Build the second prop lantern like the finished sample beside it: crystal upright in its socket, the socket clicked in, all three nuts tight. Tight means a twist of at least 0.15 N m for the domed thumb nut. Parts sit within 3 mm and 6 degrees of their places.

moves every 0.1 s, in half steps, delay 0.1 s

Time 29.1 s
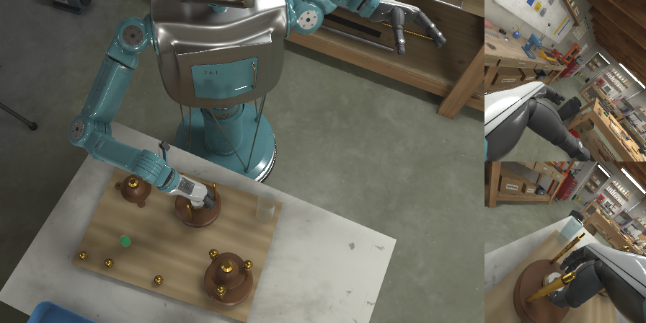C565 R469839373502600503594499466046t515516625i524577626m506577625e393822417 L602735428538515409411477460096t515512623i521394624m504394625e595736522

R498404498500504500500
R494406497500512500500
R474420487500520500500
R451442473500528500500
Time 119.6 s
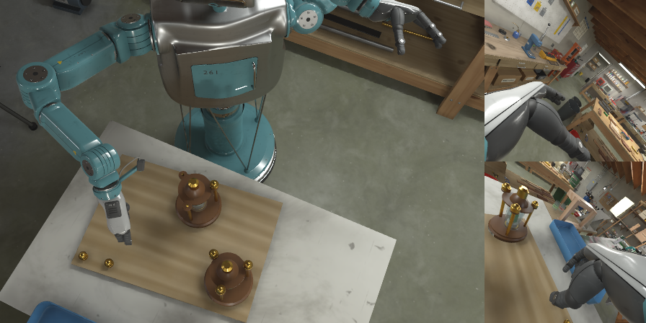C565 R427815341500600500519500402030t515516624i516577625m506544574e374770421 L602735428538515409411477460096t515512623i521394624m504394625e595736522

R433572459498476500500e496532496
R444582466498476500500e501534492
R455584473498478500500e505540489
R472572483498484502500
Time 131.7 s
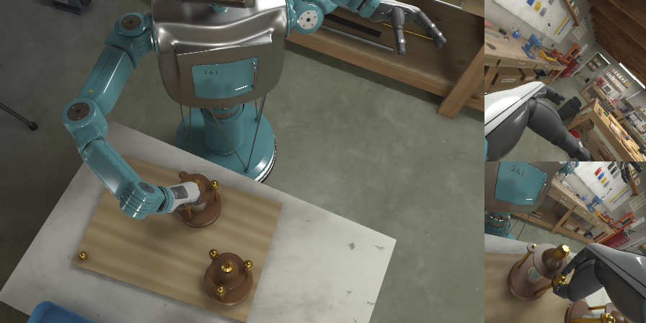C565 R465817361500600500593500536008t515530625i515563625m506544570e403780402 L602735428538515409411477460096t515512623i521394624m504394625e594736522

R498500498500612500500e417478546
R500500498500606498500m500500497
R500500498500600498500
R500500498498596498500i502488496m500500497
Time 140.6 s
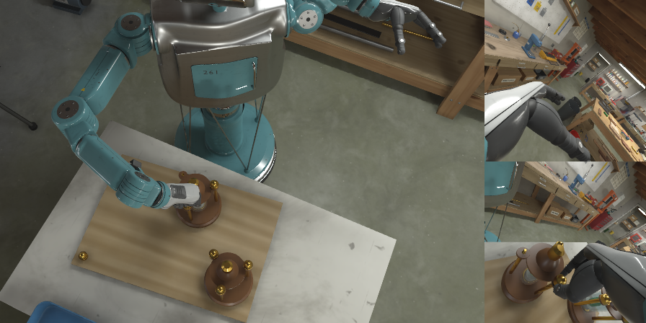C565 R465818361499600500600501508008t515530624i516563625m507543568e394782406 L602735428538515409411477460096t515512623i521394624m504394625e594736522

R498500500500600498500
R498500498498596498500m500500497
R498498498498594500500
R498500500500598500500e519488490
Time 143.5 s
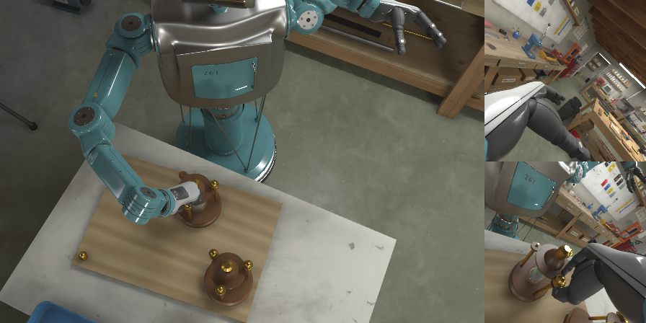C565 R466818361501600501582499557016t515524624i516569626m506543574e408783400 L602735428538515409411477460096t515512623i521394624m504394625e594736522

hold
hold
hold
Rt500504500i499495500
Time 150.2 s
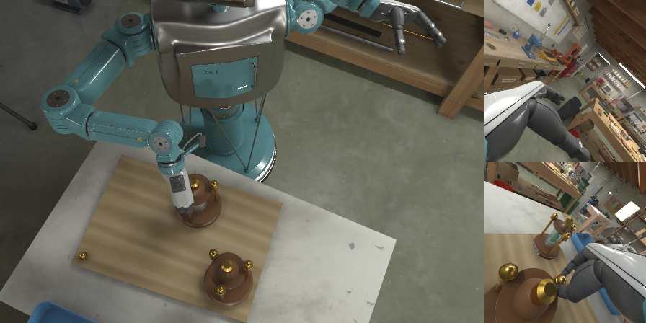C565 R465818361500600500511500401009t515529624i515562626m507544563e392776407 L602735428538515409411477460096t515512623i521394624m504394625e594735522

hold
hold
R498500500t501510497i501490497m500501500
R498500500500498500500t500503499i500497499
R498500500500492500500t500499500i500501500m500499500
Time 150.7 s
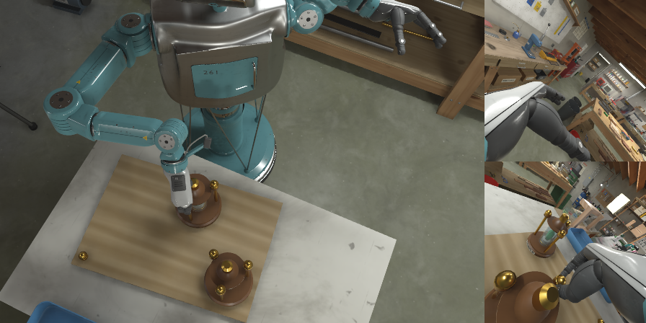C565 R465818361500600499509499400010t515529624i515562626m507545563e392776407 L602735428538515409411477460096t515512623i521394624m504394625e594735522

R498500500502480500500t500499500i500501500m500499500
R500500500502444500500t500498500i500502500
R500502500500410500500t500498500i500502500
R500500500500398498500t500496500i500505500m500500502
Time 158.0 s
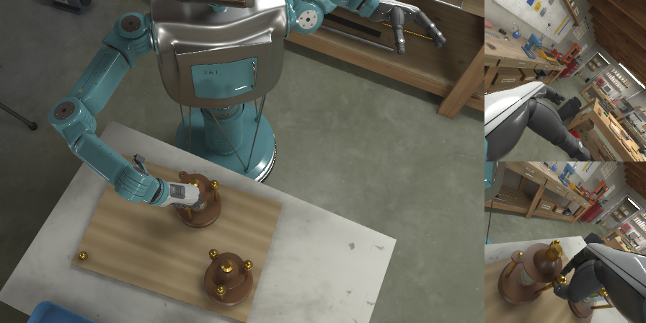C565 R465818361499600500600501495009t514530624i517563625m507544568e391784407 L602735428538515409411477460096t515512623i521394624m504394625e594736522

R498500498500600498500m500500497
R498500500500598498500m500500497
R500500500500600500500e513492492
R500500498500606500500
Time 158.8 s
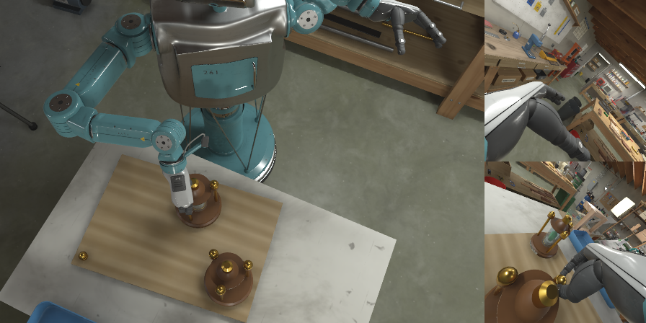C565 R465818361500600500510500400009t514529624i516563625m507544563e392779407 L602735428538515409411477460096t515512623i521394624m504394625e594736522

hold
Rt502510498i500492498
Rt500503499i500497499
Rt499500500i500501500m500499500
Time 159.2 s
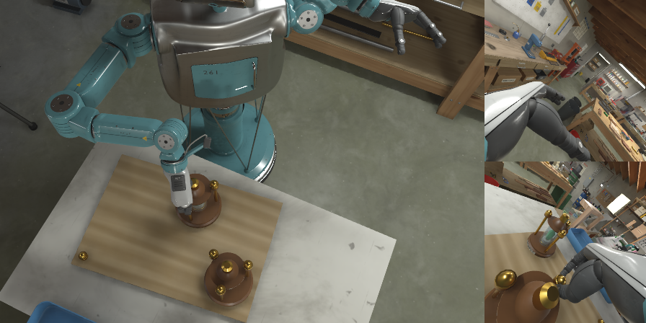C565 R465818361500600499509499400010t515529624i516563625m507545563e392779407 L602735428538515409411477460096t515512623i521394624m504394625e594736522

R498500500500492500500t499499500
R500500500500480500500t500499500i501502500
R500502500502446500500t500498500i501502500
R500502500502412500500t499497500i500503500
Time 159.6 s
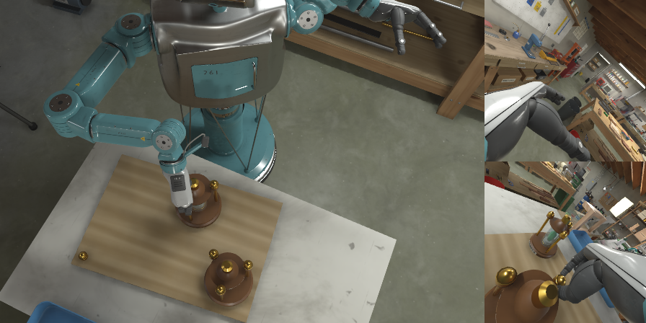C565 R465818361500600499516499401012t514527624i516565625m507544563e391779407 L602735428538515409411477460096t515512623i521394624m504394625e594736522

R498500500500396500500e462514522
R500498500500396498500t500499500m500500504
R502498500500400498500i499501500m500499506
R502500500500400498500t501500500m500500506
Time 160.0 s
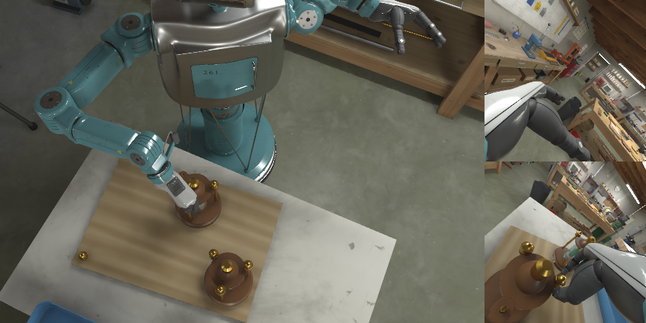C565 R465818361499600500575501434016t514525624i516568625m507544564e384782411 L602735428538515409411477460096t515512623i521394624m504394625e594736522

R500500500500396498500m499500506
R500500500500392500500m499500505
R502500500500390500500m500500502
R502500502500390500500m500500502e600490461
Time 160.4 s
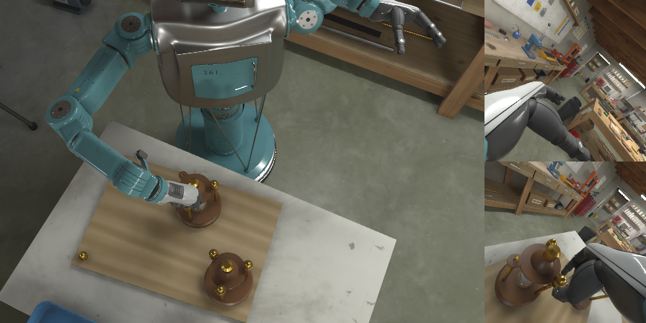C565 R465818361500600500599500514016t515525624i516568625m506543572e398787404 L602735428538515409411477460096t515512623i521394624m504394625e594736522

R500500502500418500500
R500500502500462502500
R498500500498490502500
R498500500
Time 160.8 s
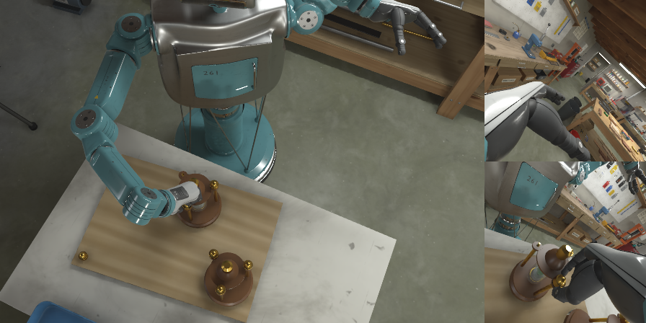C565 R465818362501600501582499557016t515525624i516568625m506543573e408785400 L602735428538515409411477460096t515512623i521394624m504394625e594736522

R500500500t500501500
Rt500505500i499495500
hold
Rt500505500i500495500
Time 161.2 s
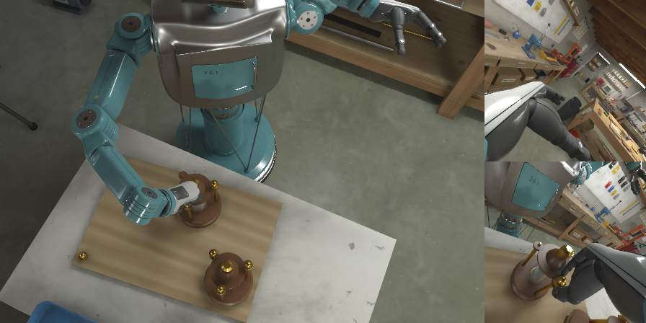C565 R465818362500600500582500558012t515527624i515566626m506543573e408785400 L602735428538515409411477460096t515512623i521394624m504394625e594736522

Rt500502500i500494500
Rt501503499i501496499
Rt501508498i501492498m500500498
Rt501513496i502488496m500500497
Rt501513496i502488496m500500497
R500500500500530500500t501514496i502486495m500500497
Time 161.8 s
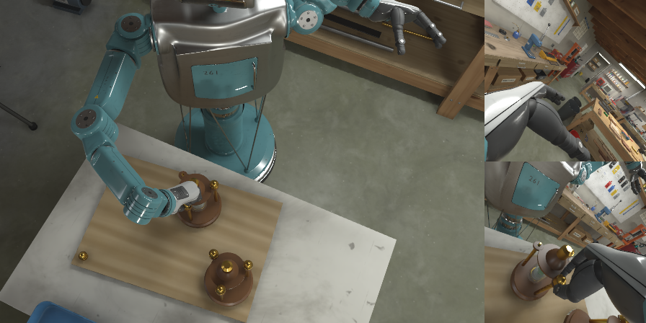C565 R465818362500600500582500558008t515530624i515563626m506543571e408785400 L602735428538515409411477460096t515512623i521394624m504394625e594736522

R500500498500574502500i502487496m500500497
R498500498500604500500m500500497e403502537
R498500498500614498500m500500497
R498500498500610498500
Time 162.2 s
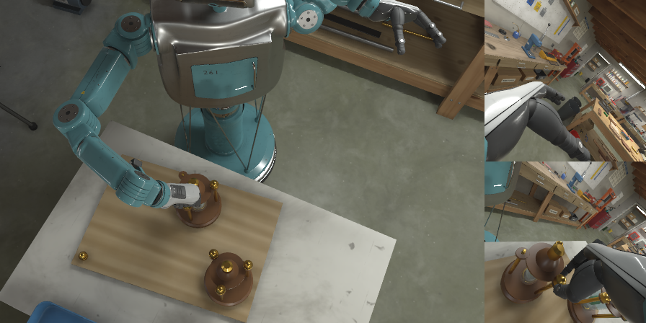C565 R465818361499600500600501495008t515530624i516563625m506543567e391785407 L602735429538515409411477460096t515512623i521394624m504394625e594735523

R498500498500604498500m500500497
R498500498500602498500
R498500498500600498500
R500500498500600500500t502513497m500501498
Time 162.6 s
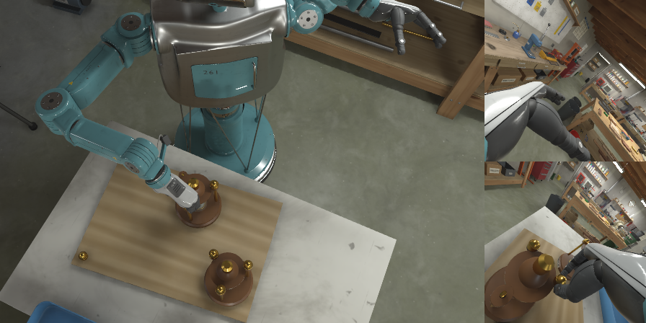C565 R465818361500600501570500428008t515530624i516563625m506543565e384782411 L602735428538515409411477460096t515512623i521394624m504394625e594735522

R500500498500606500500e536492478
R498500498498604500500
R500500498498568500500
hold
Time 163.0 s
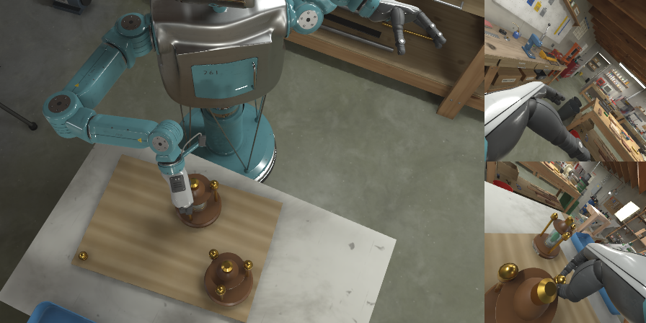C565 R465818361500600500514500401009t515530624i516563625m506544563e390781407 L602735428538515409411477460096t515512623i521394624m504394625e594736522

hold
R498500500500500500500
hold
hold
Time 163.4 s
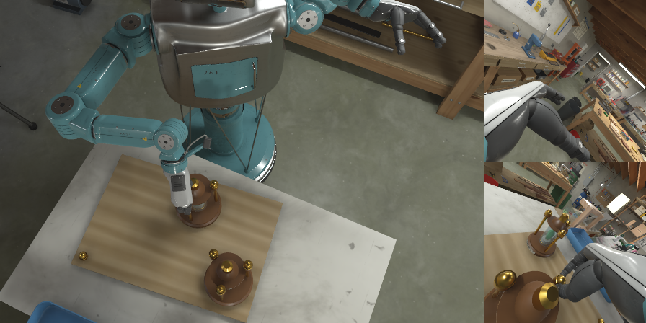C565 R465818361500600500509500400009t515529625i516562625m506544563e393780406 L602735428538515409411477460096t515512623i521394624m504394625e594736522

R500500500t501511497i501491497
R502500500500498500500t500504499i500497499
R500500500500492500500t500499500i500501500
R500500498500480500500t500499500i500501500
R500502500502450500500t500498500i500502500
R500502500502418500500t500498500i500502500e460508523
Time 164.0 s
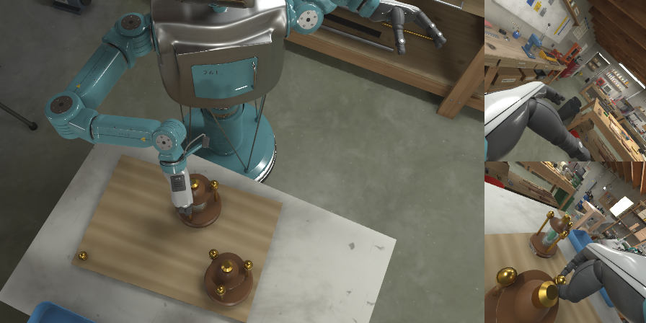C565 R465818361500600500520500402012t515527625i515564625m506544563e390781408 L602735428538515409411477460096t515512623i521394624m504394625e594736522

R500500500500404498500t500496500i500504500
R500498500500402498500t500496500
R502500500500400498500t500498500m500500502
R502500500500406498500m500499506
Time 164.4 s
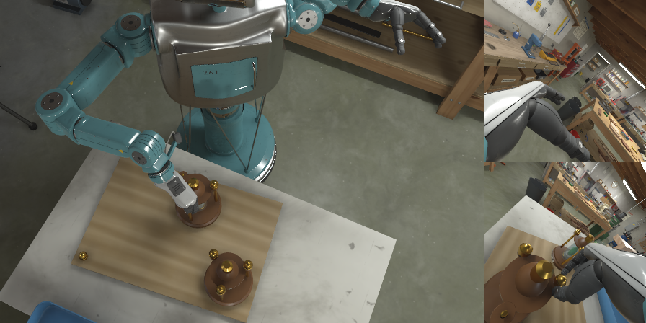C565 R465818361499600501572501431017t515524625i515568625m506544563e385783411 L602735428538515409411477460096t515512623i521394624m504394625e594736522

R502500500498440498500t500501500m500498507
Rm500499507
Rm500500502
Rm500500502
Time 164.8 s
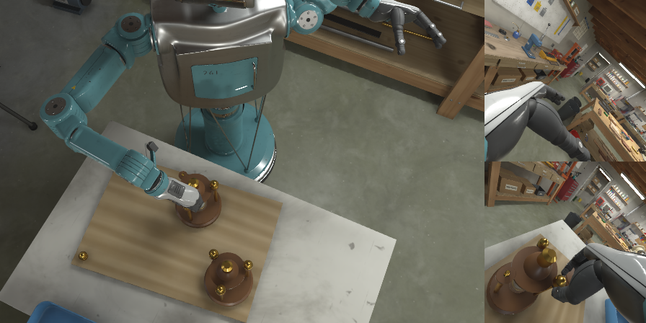C565 R466818361500600500595499469016t515524625i515569625m506543570e387786409 L602735428538515409411477460096t515512623i521394624m504394625e594736522

Rm500500502
hold
Rt500506500i500495500m500501502
hold
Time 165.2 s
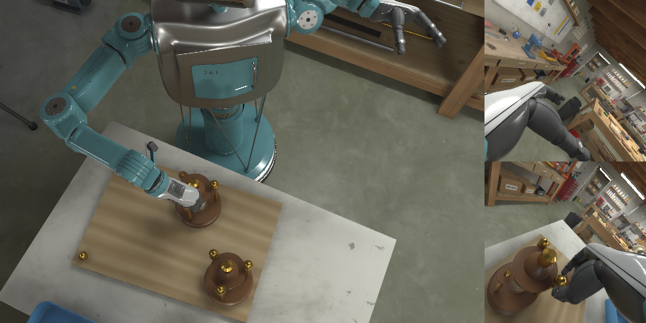C565 R466818361500600500595500469015t515526625i515568626m507543573e387786409 L602735428538515409411477460096t515512623i521394624m504394625e594736522

Rt500506500i500495500
Rt500500499i500494500
R500500500t500504499i500497499
Rt500509498i501493498m500500499
Rt501515496i502489496m500500497
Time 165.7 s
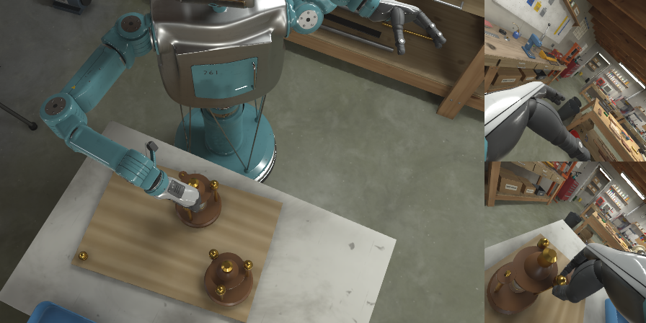C565 R466818361500600500595500468011t515527625i515563626m507543574e387786409 L602735428538515409411477460096t515512623i521394624m504394625e594736522

Rt500510498i501493498
R500500500502522500500t500507498i501495498m500500497
R500500500502560500500m500500497
R500500500500590502500m500500497
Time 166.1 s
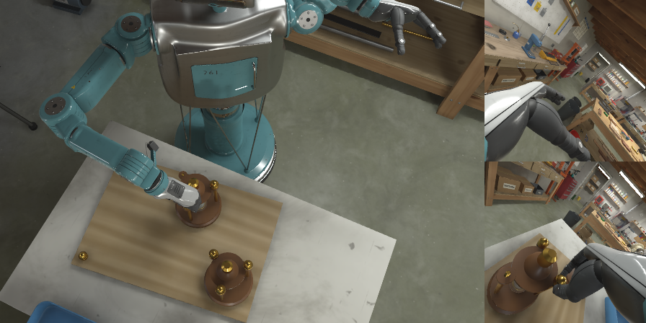C565 R465818361500600500593500463009t515529625i516563625m507544571e386786410 L602735428538515409411477460096t515512623i521394624m504394625e594736522

R500500500498602500500i500494499m500500497e502474500
R500498498500604500500t502508498i500492498m500500497
R500498498500606498500t503510498i501490498m500500497
R500498498498588498500t503511497i502489497m500500497
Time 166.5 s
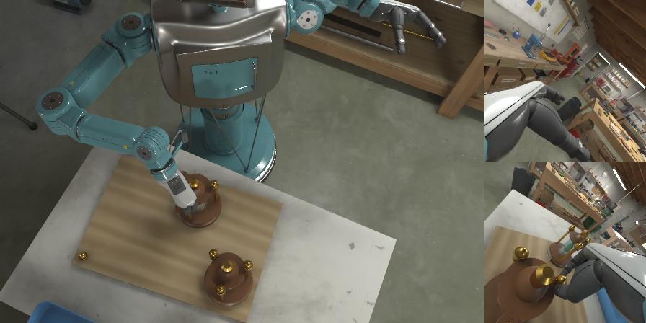C565 R465818361500600501538501408009t514529624i515563625m507544566e389780408 L602735428538515409411477460096t515512623i521394624m504394625e594736522

R500498500498546500500t503513497i502489497
Rt503514496i502488496m500501498
Rt503512497i501490497
R500498500500500500500t502508498i500494498
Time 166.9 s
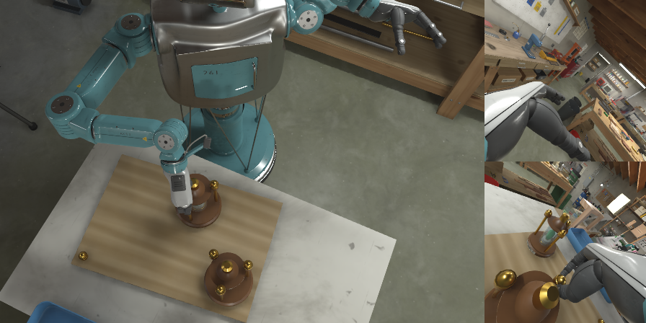C565 R465818361500600500509500400009t515529624i516562625m507544564e393780406 L602735428538515409411477460096t515512623i521394624m504394625e594736522

Rt502507499i500495499
Rt501504499i500497499
R500500498t500501500i500499500
R500500498500496500500t500499500i501500500e496494502
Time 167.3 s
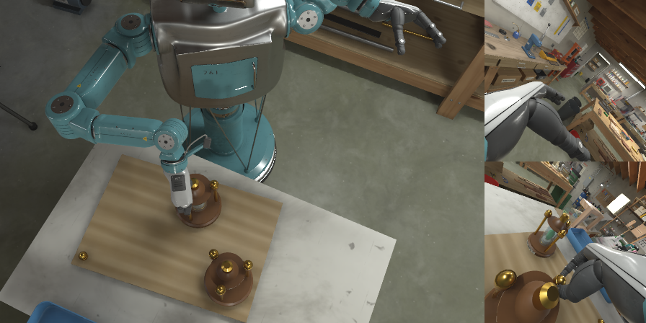C565 R465818361500600500509500400011t514528625i515563625m507545563e393780406 L602735428538515409411477460096t515512623i521394624m504394625e594736522

R500500500500490500500t500499500i500501500
R500500500502470500500t500499500i500502500
R500500500502436500500t500498500i500503500
R500500500500412500500t500497500i500503500
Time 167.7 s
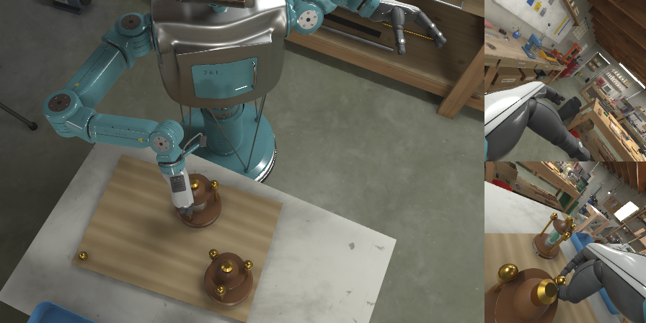C565 R465818361500600500533501406014t514526625i516565626m507545563e388780408 L602735428538515409411477460096t515512623i521394624m504394625e594736522

R500502502500404498500
R500500500500402498500t501499500i500502500m500499504
R500500500500402498500m500498507
R500500500500402500500t501501500m500499507e523512485
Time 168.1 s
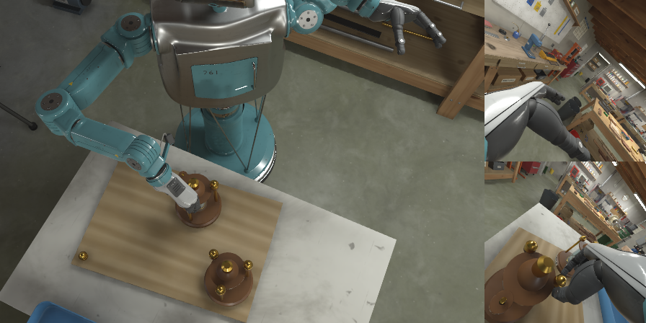C565 R465818361500600500582500443017t515524625i516568626m507544565e385783411 L602735428538515409411477460096t515512623i521394624m504394625e594736522

R500500500500402500500m499500506
R502500500500402500500m499501504
R502500500500400500500m500500502
R502500502500418500500i499500500m500500502
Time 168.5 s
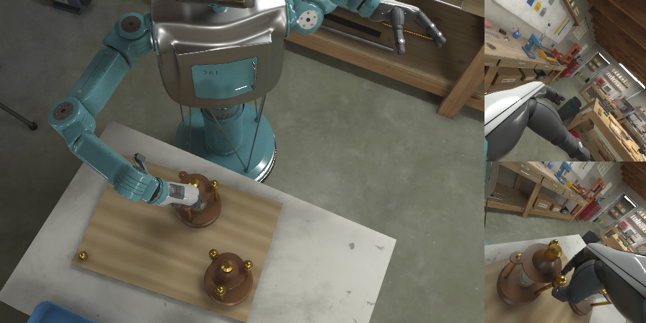C565 R465818361500600500599500511016t515525625i516569626m506543573e393786406 L602735428538515409411477460096t515512623i521394624m504394625e594736522

R500500502500458500500
hold
hold
hold
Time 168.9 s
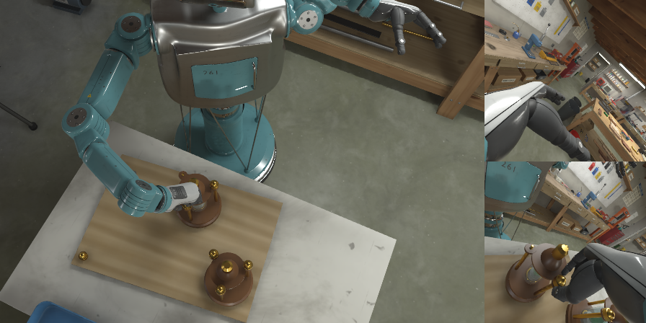C565 R465818362500600500593500538016t515525625i515569626m506543574e402787402 L602735428538515409411477460096t515512623i521394624m504394625e594736522

Rt500506500i500494500
hold
Rt500506500i501494500
R500500500500498500500t500503499i501496499
